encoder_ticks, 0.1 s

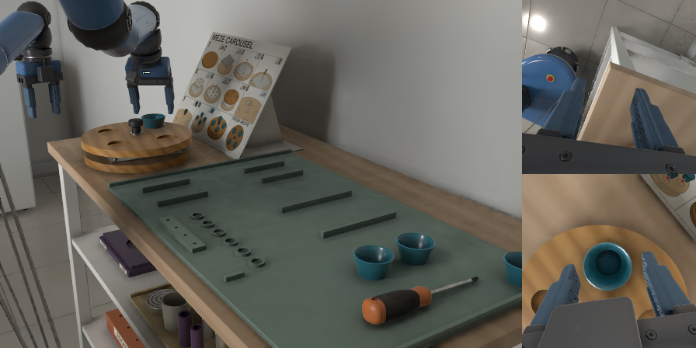R joints -41 38 53 0 -72 0, 568 215 104, 26 23 -94, 67 -75 0, 70. L joints 36 10 96 0 -107 -131, 417 457 82, -1 0 -100, 100 -9 -1, 50. Torso joints 818. Base. Camera -285 -901 429, 70 63 -34, 67 -74 0
1576,2485,2655,2048,1234,2044,70,2453,2162,3145,2046,835,557,50,818,0,0,2048

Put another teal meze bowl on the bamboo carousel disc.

1600,2410,2819,2048,1145,2042,70,2452,2161,3147,2046,834,558,50,818,0,0,2048
